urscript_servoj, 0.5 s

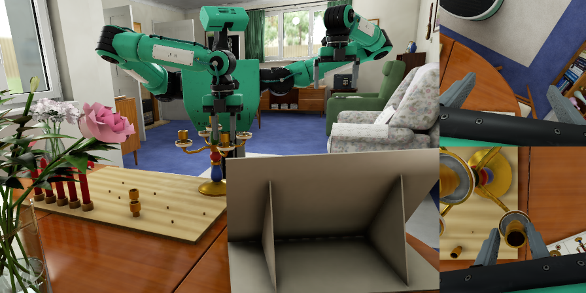R joints 115 10 -107 92 115 -78 85, 541 48 221, -1 0 -100, 16 99 0, 40. L joints 11 108 17 127 122 -101 41, 352 407 344, 0 0 -100, 0 100 0, 110. Torso joints 476. Base. Camera 1427 134 427, -96 -11 -26, -10 99 -5
servoj([2.0009, 0.1771, -1.8677, 1.6129, 1.9996, -1.3585, 1.4821]) # right
rq_move(162) # right
servoj([0.1926, 1.8911, 0.3038, 2.2083, 2.1316, -1.7575, 0.7105]) # left
rq_move(0) # left
set_torso([0.476])
set_base([0.000, 0.000, 0.0000])

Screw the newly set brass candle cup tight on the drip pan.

servoj([1.9017, 0.2002, -1.7414, 1.6163, 1.8859, -1.4622, 0.3526]) # right
servoj([0.1919, 1.8939, 0.3060, 2.2062, 2.1344, -1.7581, 0.7094]) # left
set_torso([0.475])
set_base([0.000, 0.000, 0.0004])
